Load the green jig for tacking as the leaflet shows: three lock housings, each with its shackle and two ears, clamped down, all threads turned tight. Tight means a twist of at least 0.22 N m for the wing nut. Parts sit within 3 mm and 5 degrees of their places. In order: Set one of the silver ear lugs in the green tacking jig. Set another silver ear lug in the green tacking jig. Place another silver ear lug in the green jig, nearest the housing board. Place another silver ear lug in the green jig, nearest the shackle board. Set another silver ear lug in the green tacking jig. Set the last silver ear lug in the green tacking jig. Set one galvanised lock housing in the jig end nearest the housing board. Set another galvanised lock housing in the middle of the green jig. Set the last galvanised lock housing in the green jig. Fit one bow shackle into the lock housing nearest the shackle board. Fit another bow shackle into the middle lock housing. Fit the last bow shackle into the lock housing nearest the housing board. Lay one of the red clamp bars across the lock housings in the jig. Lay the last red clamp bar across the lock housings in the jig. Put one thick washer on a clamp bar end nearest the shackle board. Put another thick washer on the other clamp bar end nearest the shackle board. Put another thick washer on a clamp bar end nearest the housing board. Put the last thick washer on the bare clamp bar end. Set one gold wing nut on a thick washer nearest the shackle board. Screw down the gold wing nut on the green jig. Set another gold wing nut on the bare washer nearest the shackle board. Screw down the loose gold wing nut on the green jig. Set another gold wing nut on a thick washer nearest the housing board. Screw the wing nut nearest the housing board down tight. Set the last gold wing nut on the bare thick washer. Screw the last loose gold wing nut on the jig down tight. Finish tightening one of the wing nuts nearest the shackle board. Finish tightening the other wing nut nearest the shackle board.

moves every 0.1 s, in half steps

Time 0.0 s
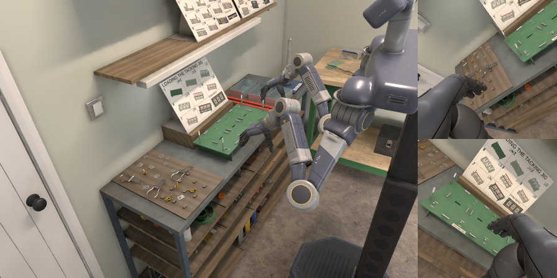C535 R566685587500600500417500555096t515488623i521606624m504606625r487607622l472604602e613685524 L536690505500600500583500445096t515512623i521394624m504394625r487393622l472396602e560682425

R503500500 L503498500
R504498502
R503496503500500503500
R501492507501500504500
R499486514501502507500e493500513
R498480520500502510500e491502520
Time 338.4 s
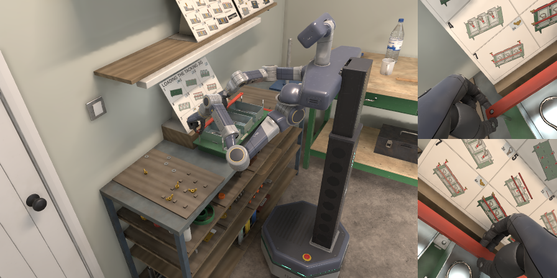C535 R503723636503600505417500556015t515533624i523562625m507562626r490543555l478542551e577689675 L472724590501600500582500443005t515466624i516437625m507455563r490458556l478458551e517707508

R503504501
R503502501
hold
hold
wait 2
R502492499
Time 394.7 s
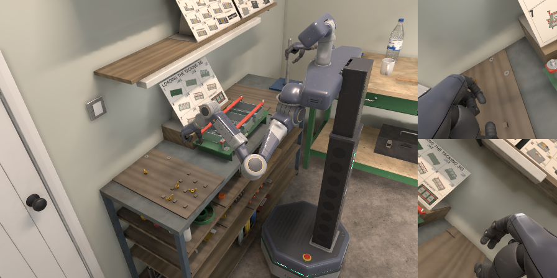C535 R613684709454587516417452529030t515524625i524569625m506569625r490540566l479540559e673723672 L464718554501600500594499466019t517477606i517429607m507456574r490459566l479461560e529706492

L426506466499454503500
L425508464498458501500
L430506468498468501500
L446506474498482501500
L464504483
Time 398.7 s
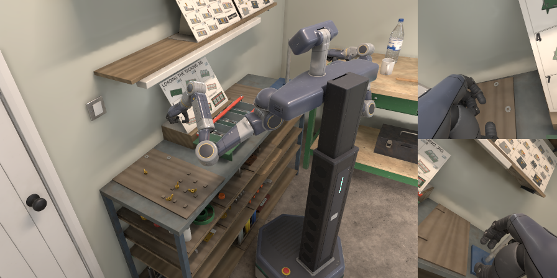C535 R651684674464587532435452559030t515524625i524569625m506569625r490540566l479540559e691723616 L449705581501600509599500485019t517477606i517429607m507456574r490459566l479461560e485698508

L422506502511470498500e491494518
L405514508514462500500e489498528
L398522510516458501500e489502536
L400530512517456504500
L404540512517454506500
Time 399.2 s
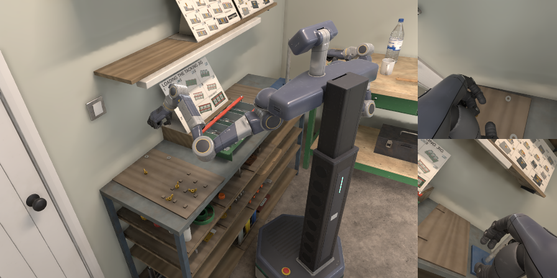C535 R651684674464587532435452559030t515524625i524569625m506569625r490540566l479540559e691723616 L424710584497598522598499519019t517477606i517429607m507456574r490459566l479461560e482698516

L410552511516456508500
L420566510515458507500
L430578509512460508500
L444590509512464508500
L457598508511470509500
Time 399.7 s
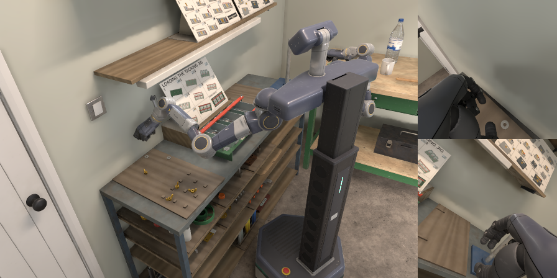C535 R651684674464587532435452559030t515524625i524569625m506569625r490540566l479540559e691723616 L402729588482594530584499554019t517477606i517429607m507456574r490459566l479461560e482704528

L471598505507476507500
L484590502506482506500e512528522
L494570501504490505500
L498550499501496503500
L501524498
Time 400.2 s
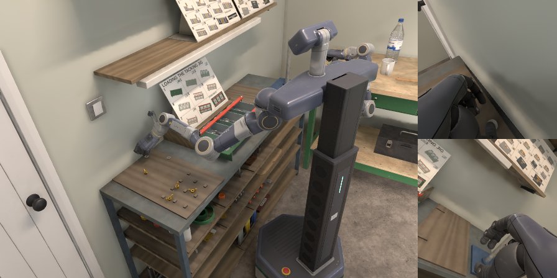C535 R651684674464587532435452559030t515524625i524569625m506569625r490540566l479540559e691723616 L397749589474591531576500565019t517477606i517429607m507456574r490459566l479461560e485711533

hold
hold
L501498498
L501500498
L503510502
L505520503
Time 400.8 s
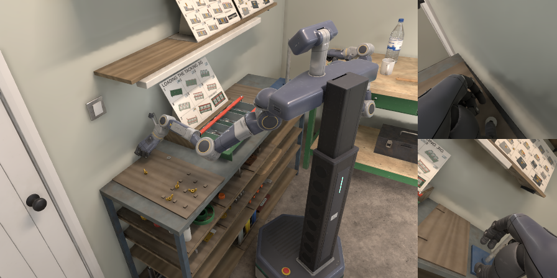C535 R651684674464587532435452559030t515524625i524569625m506569625r490540566l479540559e691723616 L397752589473591531576500565019t517477606i517429607m507456574r490459566l479461560e486712533

L506530502
L504534500
L503528499
L501518498
hold
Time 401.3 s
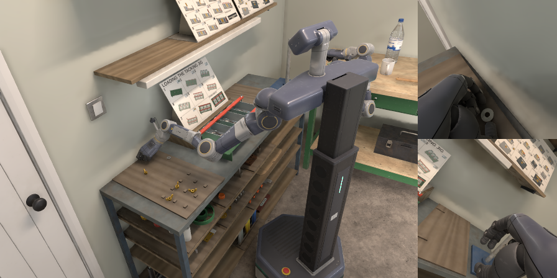C535 R651684674464587532435452559030t515524625i524569625m506569625r490540566l479540559e691723616 L398760589473591531576500565019t517477606i517429607m507456574r490459566l479461560e487714534

hold
hold
hold
Le497494498
Le489482491
Le484472487
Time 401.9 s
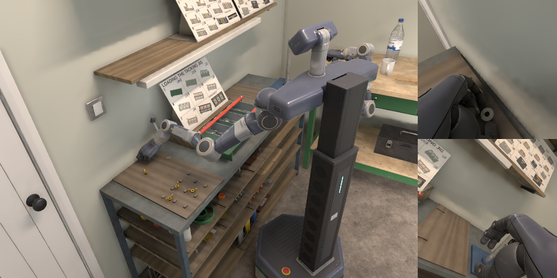C535 R651684674464587532435452559030t515524625i524569625m506569625r490540566l479540559e691723616 L398760589473591530576500565019t517477606i517429607m507456574r490459566l479461560e486713533

L501498498501500498500e483468489
Le483466489
Le482464491
Le484462492
hold
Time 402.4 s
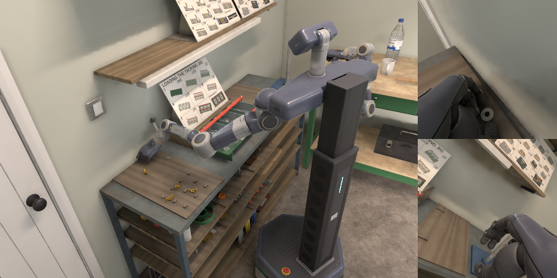C535 R651684674464587532435452559030t515524625i524569625m506569625r490540566l479540559e691723616 L398760589474591531576500565019t517477606i517429607m507456574r490459566l479461560e482704530

hold
hold
Lt501495500i501505500
hold
Li501505500
Lt500498500i500505500
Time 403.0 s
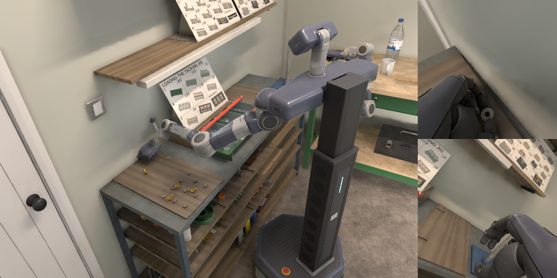C535 R651684674464587532435452559030t515524625i524569625m506569625r490540566l479540559e691723616 L398760589474591531576499565012t518472606i518435607m507456574r490459566l479461560e481703530

Li500505500
Lt500498500i500505500
Lt500497500i500505500
Lt500500499i500501500
Lt500497498i500503498m500500499r500500498l500500499
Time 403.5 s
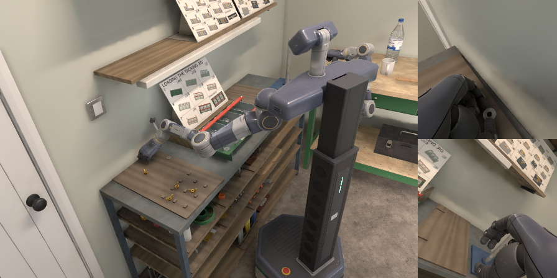C535 R651684674464587532435452559030t515524625i524569625m506569625r490540566l479540559e691723616 L398760589474591531576500565008t517471606i518439608m507456574r490459566l479461560e481703530

Lt501493497i502507497m500500497r500500497l500500497
Lt501491497i502508496l501500497
Lm500500497r500500497e507514504
Li501509495m500500497r500500497l501499497e515534510
Lm500500497e520542513
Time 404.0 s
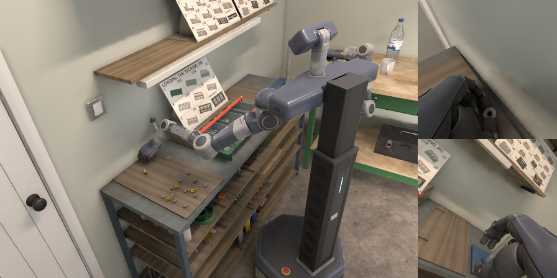C535 R651684674464587532435452559030t515524625i524569625m506569625r490540566l479540559e691723616 L398759589474591531576499565007t518470607i519439608m507456570r490459562l479461556e483706531

Lm500500497r500500497l500500498e521542516
Lm500500497r500499497l500500498e521538519
Le524538522
Lm500500497r500499497l500499498e524536525
Le523532527
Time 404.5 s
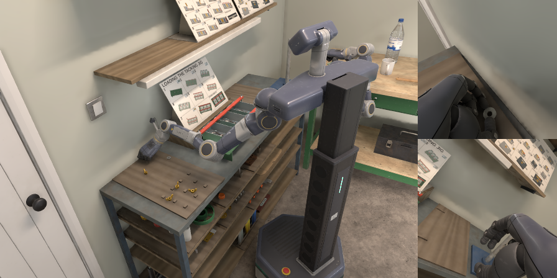C535 R651684674464587532435452559030t515524625i524569625m506569625r490540566l479540559e691723616 L398760589474592531576499565007t518470607i518439608m507456565r490459558l479460552e489717536

Le523528527
Lm500499498r500499499l500499499e522524528
Le523524531
Le523520534
Le522516533
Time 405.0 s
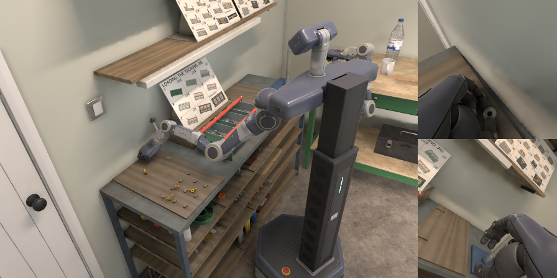C535 R651684674464587532435452559030t515524625i524569625m506569625r490540566l479540559e691723616 L398759589474592531576499565008t518470607i518439608m507455563r490458557l478459551e495724544

Le521514535
Le521512535
Le521510537
Le521508537
Le519504536
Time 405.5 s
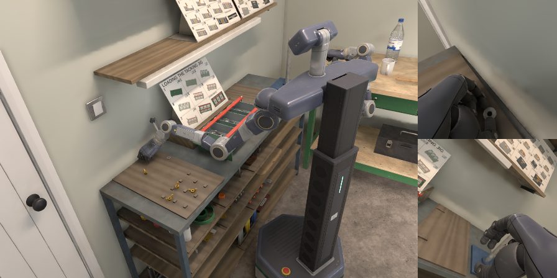C535 R651684674464588532435452559030t515524625i524569625m506569625r490540566l479540559e691723616 L398760589474591531576499565008t518470607i518439608m507455563r490458557l478459551e500727554

Le518500538
Le518498538
L503498502 B500500500
hold
hold
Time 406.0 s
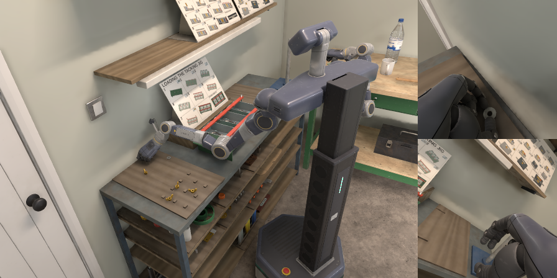C535 R650684674464588532435452559030t515524625i524569625m506569625r490540566l479540559e691723616 L397760587474592531575499566008t518470607i518439608m507455563r490458556l478459551e502727557

hold
hold
hold
B496504500
B490512500
B485518500
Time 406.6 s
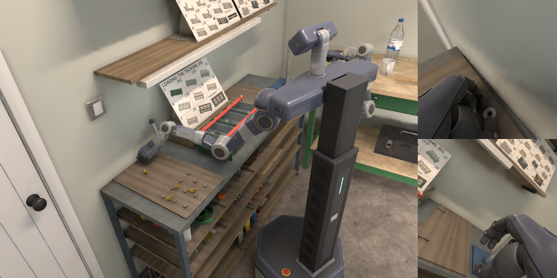C535 R650685672464588532435452559030t515524625i524569625m506569625r490540566l479540559e690723613 L397760586474592530576500565008t518470607i518439608m507455563r490458557l478459551e501727554

B487516500
hold
hold
hold
hold
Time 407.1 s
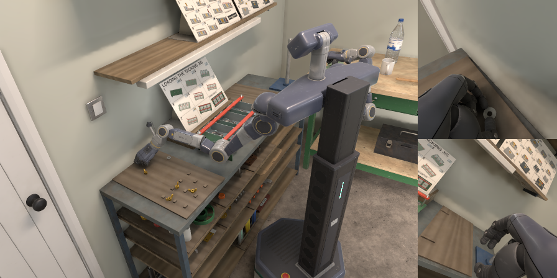C535 R648684666464588532435452559030t515524625i524569625m506569625r490540566l479540559e689723608 L395760581474592531576499565008t518470607i518439608m507455563r490458557l478459551e500727549

hold
hold
hold
hold
hold
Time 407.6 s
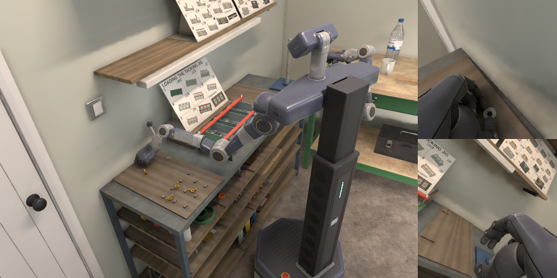C535 R648684666464587533435452559030t515524625i524569625m506569625r490540566l479540559e689723608 L395760580474591531576499565008t518470607i518439608m507455563r490458557l478459551e500727549

hold
R501496498 L501496498
R500486496e500488500 L500486496t499492496r500499499e500486500
R500470496e498472499 L500470496e500470500
R502456497e499458502 L501456498e499458502
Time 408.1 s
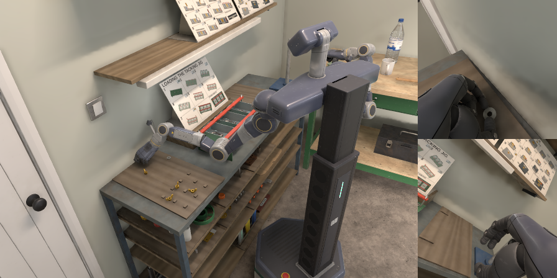C535 R648681666464587532435452559030t515524625i524569625m506569625r490540566l479540559e689720609 L395756580474591531576500565008t517470607i518439608m507455563r490457556l478459551e500724549

R501448498e504450505 L501448498e497454501
R501448498e506450506 L501446498e496454502
R501456498e501456503 L501454498e499458502
R501460498e497462501 L501460498e499458502
R501458498e498460499 L501458498e500458500
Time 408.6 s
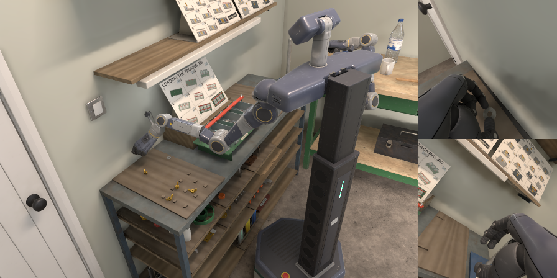C535 R648668666464587532435452559030t515524625i524569625m506569625r490540566l479540559e690707609 L395743580474591531576500565008t517470607i518439608m507455563r490457556l478459551e500713549

R501460498e498460499 L501460498e500458500
R502468497e493468496 L501468498e500460500
R502484497e493482496 L501484498e500474500
hold
hold
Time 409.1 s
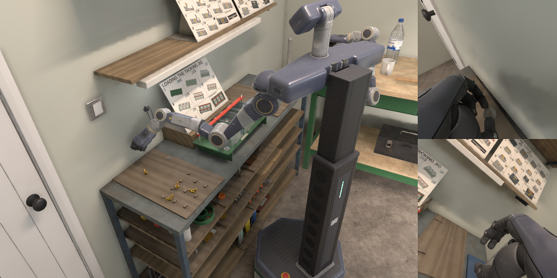C535 R648662666464587532435452559030t515524625i524569625m506569625r490540566l479540559e689700608 L395737580474592531576499565008t517470607i518439608m507455563r490457556l478459551e500705549

hold
hold
hold
Le504498512
Le510496528
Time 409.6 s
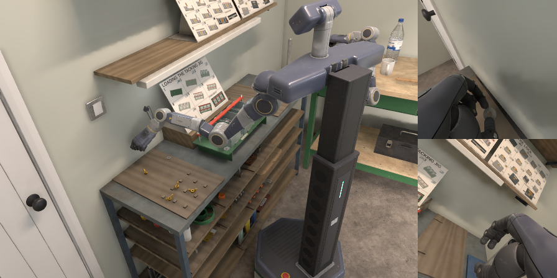C535 R648662666464587532435452559030t515524625i524569625m506569625r490540566l479540559e689700609 L395737580474591531576499565008t517470607i518439608m507455563r490457556l478459551e500705550

Le515494536
Le514494538
Le514492538
Le512488536
Le512486536
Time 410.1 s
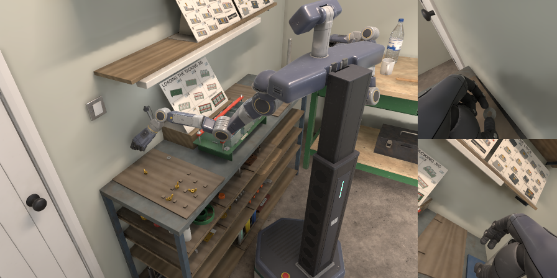C535 R648662666464587532435452559030t515524625i524569625m506569625r490540566l479540559e689700608 L395737581474591531576499565008t517470607i518439608m507455563r490457556l478459551e504703560

Le509484537
Le509482537
Le508478536
Le507476533
Le507474533
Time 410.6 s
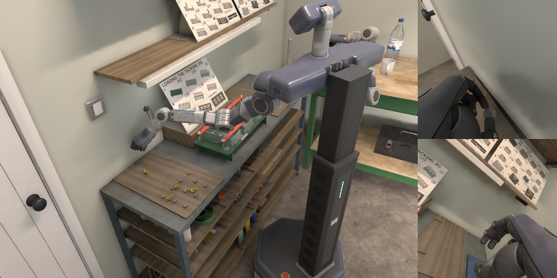C535 R648662666464587532435452559030t515524625i524569625m506569625r490540566l479540559e689700608 L395737581474591531576499565008t517470607i518439608m507455563r490457556l478459551e507698569

Le504472534
Le504470531
Le503472525
hold
hold
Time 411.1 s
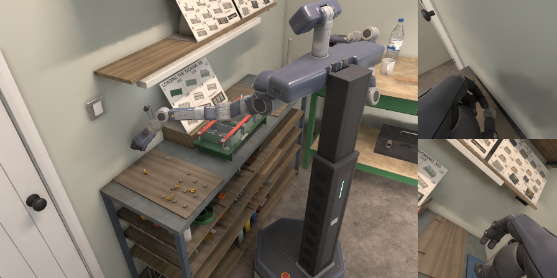C535 R648662666464587532435452559030t515524625i524569625m506569625r490540566l479540559e689700608 L395737581474591531576500565008t517470607i518439608m507455563r490457556l478459551e508692576

R499498497
hold
Lt500492495i501509497
hold
Le497514486
Li502510494e496526473
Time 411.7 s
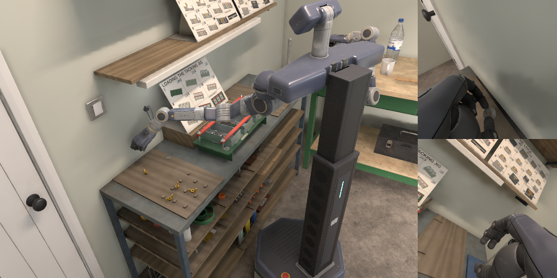C535 R648662666464587532435452559030t515524625i524569625m506569625r490540566l479540559e689700609 L395737581474591531576500565007t517469607i518439610m507455563r490457556l478459551e508693575

Le495528468
Le493526470
Le492524468
Le491522466
Le491518466
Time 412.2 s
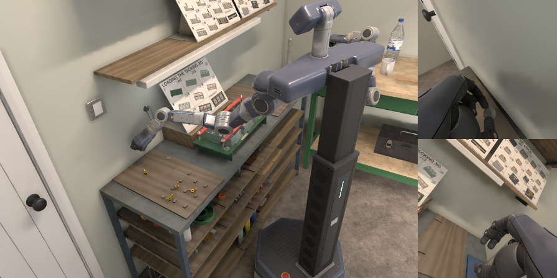C535 R648661666464587532435452559030t515524625i524569625m506569625r490540566l479540559e689700609 L395737581474592531576500566007t517469607i518438609m507455563r490457556l478459551e506700567

Le488516466
Le488514466
Le488512466
hold
hold
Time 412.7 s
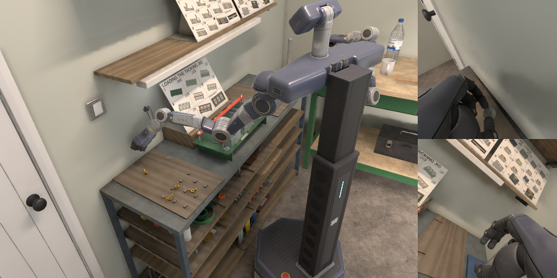C535 R648662666464587532435452559030t515524625i524569625m506569625r490540566l479540559e689700609 L395737580474592531576500566007t517469607i518438609m507455563r490457556l478459551e504703558

hold
hold
L499492494e494500494
L495482482500496500500e490498486
L491468470500494500500e483496482
L490456460500492500500e477494476
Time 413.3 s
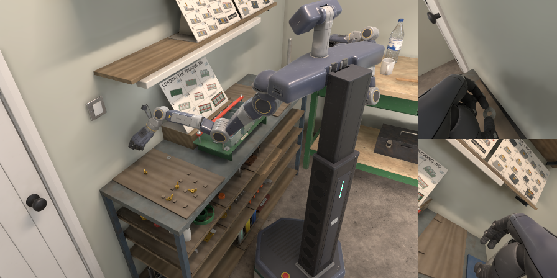C535 R648662666464587532435452559030t515524625i524569625m506569625r490540566l479540559e689700609 L394732576473591530574500568007t517469607i518438609m507455563r490457556l478459551e502703556

L492446454500490500500e476492468
L494440453500490500500e473492461
L500438455500492500500e472494455
L511440462500494500500e476496449
L521446468e481498445
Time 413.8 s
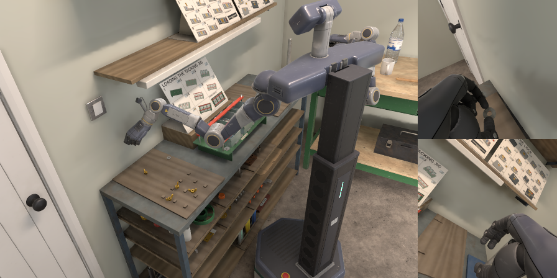C535 R648661666464587532435452559030t515524625i524569625m506569625r490540566l479540559e689700609 L394718566470591528568500573007t517469607i518438609m507455563r490457556l478459551e495702545

L531456477e488502442
L540468486501502498500e493506441
L549480494501504498500e500510441
L556494498500506500500t500493497e507512441
L558506502500508500500e514514442
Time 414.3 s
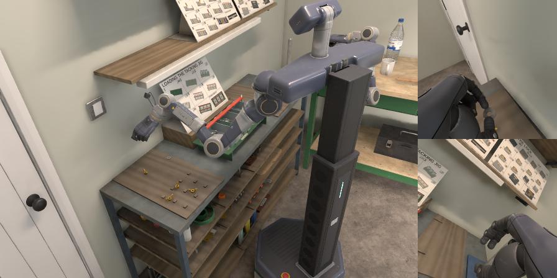C535 R648661666464587532435452559030t515524625i524569625m506569625r490540566l479540559e689700609 L405711563471591528570500572007t517469607i518439609m507455563r490457556l478459551e495704529

L559512505501508498500e516514449
L556516505501508498500e518514457
L550516504500508500500e518514464
L539514502500506500500e516510472
L528510501501504498500e510506480
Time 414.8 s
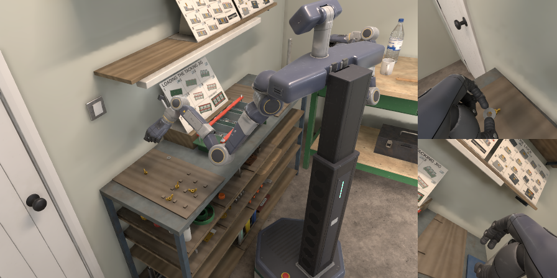C535 R648661666464587532435452559030t515524625i524569625m506569625r490540566l479540559e689700609 L420715565473591530575500566007t517469607i518439609m507455563r490457556l478459551e500708517

L517506499e507504490
hold
hold
hold
L514498511
L528498527500502500500
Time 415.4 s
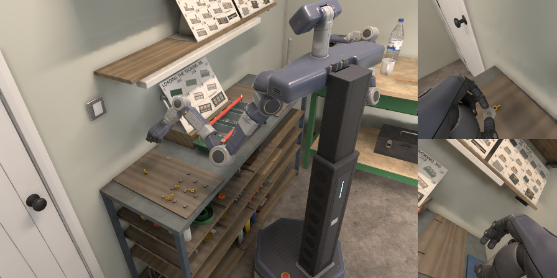C535 R648661666464587532435452559030t515524625i524569625m506569625r490540566l479540559e689700609 L422716566474592531575499566007t517469607i518439609m507455563r490457556l478459551e500709516

L544496545500506500500
L559494557500510500500e504506519
L570494569500516500500e504506519
L575496572500522500500e506508520
L575496572500526500500e506508520
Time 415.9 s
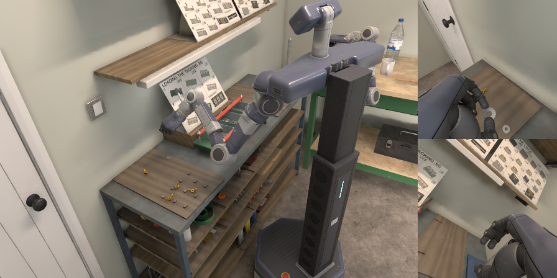C535 R648662666464588532435452559030t515524625i524569625m506569625r490540566l479540559e689700609 L438715582477592533582500557007t517469607i518439609m507455563r490457556l478459551e502711522

L574496574500530500500e505504522
L574496574500534500500e503502521
L575496575501536498500e500500522
L574496574501538498500e499500523
L573496576500540500500e498498522
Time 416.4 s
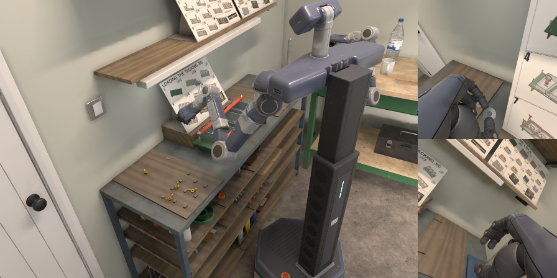C535 R648662666464587532435452559030t515524625i524569625m506569625r490540566l479540559e689700609 L459714603489592538596500528007t517469607i518439609m507455563r490457556l478459551e503712527

L573496576500542500500e495496523
L573496576503542499500e494494524
L572496573501544498500e493492526
L572496573500546500500e490488530
L573496576502544501500e489486531
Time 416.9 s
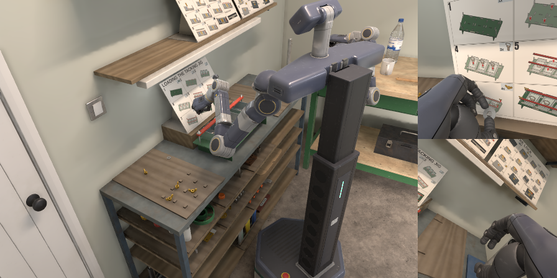C535 R648662666464587532435452559030t515524625i524569625m506569625r490540566l479540559e689700609 L479713624505592539599500488007t517469607i518439609m507455563r490457556l478459551e501710535

L573498576503544499500e489484536
L573498576501544498500e490482541
L573498576501544498500e492480545
L573498576503542499500e493478548
L573500576502538501500e495476552
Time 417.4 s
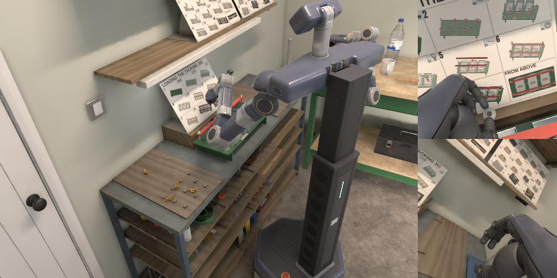C535 R648662666464587532435452559030t515524625i524569625m506569625r490540566l479540559e689700609 L500713646521591535586500449007t517469607i518439609m507455563r490457556l478459551e498704546

L573500576500536500500e501474558
L573500576501534498500e504472560
L573502576503532499500e510472561
L573504576503528499500e515472565
L573506576501524498500
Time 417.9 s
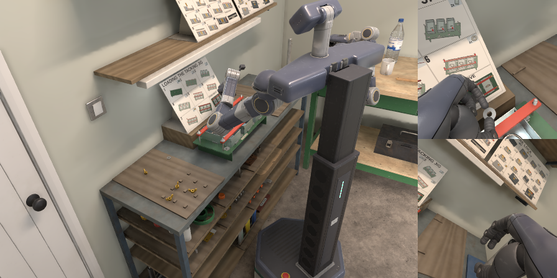C535 R648662666464587532435452559030t515524625i524569625m506569625r490540566l479540559e689700609 L521714667531591526566499425007t517469607i518439609m507455563r490457556l478459551e500697563

L569508573500522500500
L561512563502514501500
L550518551
L531524530503500499500
L512526510
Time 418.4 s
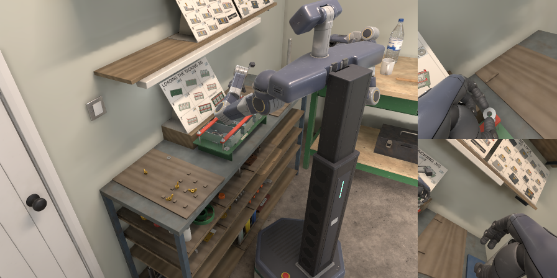C535 R648662667464587532435452559030t515524625i524569625m506569625r490540566l479540559e689700609 L536718682533592523557499418007t517469607i518439609m507455563r490457556l478459551e508692576

L500518500
hold
hold
hold
L498510499e497496501
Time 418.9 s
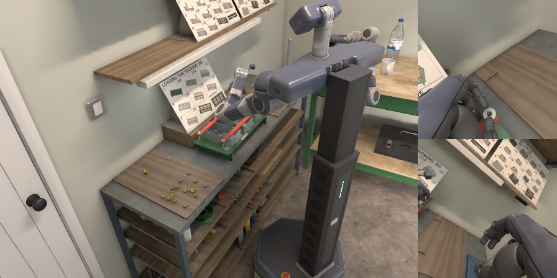C535 R648662666464587532435452559030t515524625i524569625m506569625r490540566l479540559e689700609 L536721683533591523558500418007t517469607i518439609m507455563r490457556l478459551e509693576

L496520500
L494514498
hold
L499498497
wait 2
L498504499
